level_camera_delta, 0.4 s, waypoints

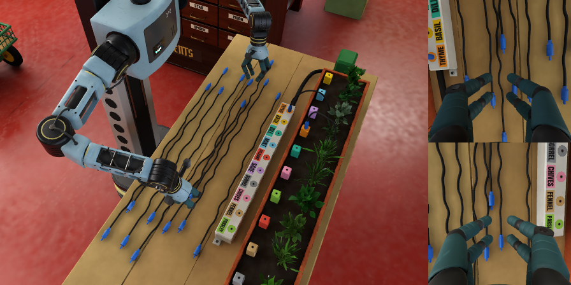R -91 1115 598, 22 96 18, 88 -11 -45, 24, tips 19 -20 131, 19 20 131, -19 20 131, -19 -20 131. L 160 1117 1148, -2 96 -28, -85 13 51, 23, tips 18 20 131, 19 -20 131, -19 -20 131, -19 20 131. Base. Camera 1202, 0 81 59, 100 0 0

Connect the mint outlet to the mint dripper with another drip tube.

R448541455481505524501t500500500i500500500m500500500r500500500 L476537516531498498499i500500500m500500500r500500500 B500500500
